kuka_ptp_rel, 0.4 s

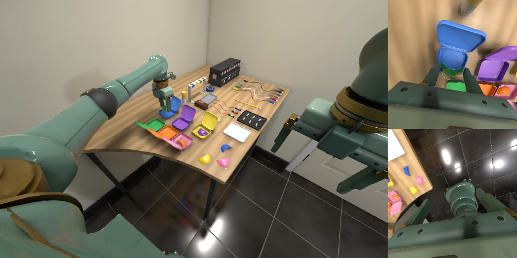R joints 135 26 -101 111 -94 101 -114, 429 -76 237, 0 0 -100, -28 -96 0, 110. L joints 82 46 -55 51 106 -116 23, 619 477 57, 1 -1 -100, -26 -96 0, 53. Torso joints 222. Camera 189 43 478, 61 37 -70, 52 -86 0

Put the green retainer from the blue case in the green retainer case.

R: PTP_REL {A1 -0.08, A2 0.00, A3 -0.06, A4 -0.04, A5 -0.03, A6 -0.06, A7 -0.03}
L: PTP_REL {A1 -7.32, A2 15.41, A3 -2.00, A4 25.58, A5 6.93, A6 2.72, A7 15.20}
L: GRIP(50.6)
